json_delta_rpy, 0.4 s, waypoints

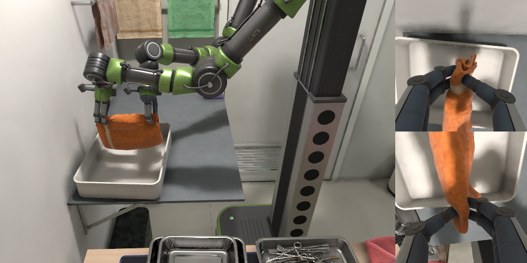R 519 117 190, 0 0 -100, -7 -100 0, 6, tips 0 -11 142, 12 13 145, -12 13 145. L 692 104 191, 18 2 -98, -8 -100 -3, 4, tips 0 8 141, 12 -13 146, -12 -15 147. Base. Camera 381 1083 781, -3 -83 -56, -100 3 -1

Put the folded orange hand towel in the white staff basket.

{"right": {"position": {"x": 7.2, "y": 79.0, "z": -106.8}, "rotation": {"roll": 1.3, "pitch": -2.2, "yaw": -0.2}, "grip": 0.00, "thumb": {"thumb_x": 0.0, "thumb_y": 23.0, "thumb_z": -12.9}, "index": {"index_x": 0.0, "index_y": -20.3, "index_z": -9.5}, "middle": {"middle_x": 0.0, "middle_y": -21.0, "middle_z": -10.0}}, "left": {"position": {"x": 7.3, "y": 79.0, "z": -107.2}, "rotation": {"roll": 3.6, "pitch": -3.5, "yaw": 0.2}, "grip": 0.00, "thumb": {"thumb_x": 0.0, "thumb_y": -22.0, "thumb_z": -13.2}, "index": {"index_x": 0.0, "index_y": 23.7, "index_z": -11.9}, "middle": {"middle_x": 0.0, "middle_y": 25.7, "middle_z": -12.9}}}
